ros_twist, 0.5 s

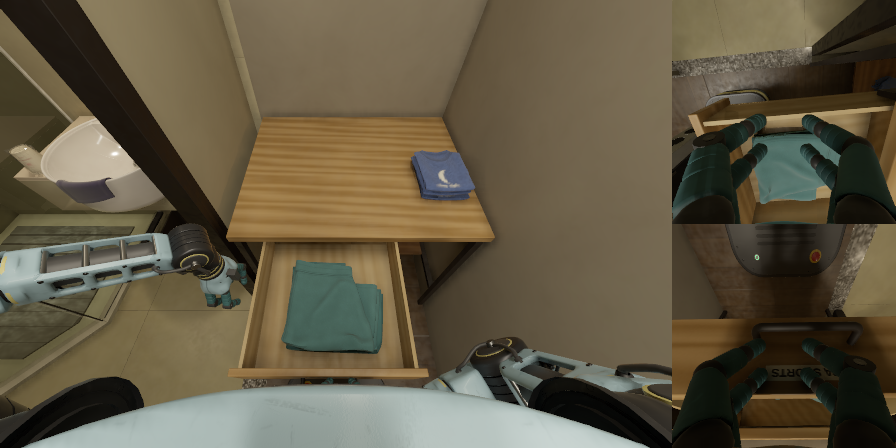R 126 -11 102, 44 0 -90, 1 100 0, 37, tips 18 -26 131, 19 26 131, -19 26 131, -19 -27 131. L 338 266 222, 0 0 -100, 99 -10 0, 36, tips 18 26 131, 19 -26 131, -19 -27 131, -19 27 131. Base. Head 0 55. Camera 123 2 827, 57 0 -82, 0 -100 0

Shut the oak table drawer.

right_twist: {linear: {x: 0.055, y: 0.000, z: -0.003}, angular: {x: -0.01, y: -0.07, z: -0.01}}
right_gripper: {position: 0.037}
right_thumb: {thumb_x: 0.000, thumb_y: 0.000, thumb_z: 0.000}
right_index: {index_x: 0.000, index_y: 0.000, index_z: 0.000}
right_middle: {middle_x: 0.000, middle_y: 0.000, middle_z: 0.000}
right_ring: {ring_x: 0.000, ring_y: 0.000, ring_z: 0.000}
left_twist: {linear: {x: 0.000, y: 0.000, z: 0.000}, angular: {x: 0.00, y: 0.00, z: 0.00}}
left_gripper: {position: 0.035}
left_thumb: {thumb_x: 0.000, thumb_y: 0.000, thumb_z: 0.000}
left_index: {index_x: 0.000, index_y: 0.000, index_z: 0.000}
left_middle: {middle_x: 0.000, middle_y: 0.000, middle_z: 0.000}
left_ring: {ring_x: 0.000, ring_y: 0.000, ring_z: 0.000}
cmd_vel: {linear: {x: 0.000, y: 0.000}, angular: {z: 0.000}}
head: {pan: 0.00, tilt: 0.00}
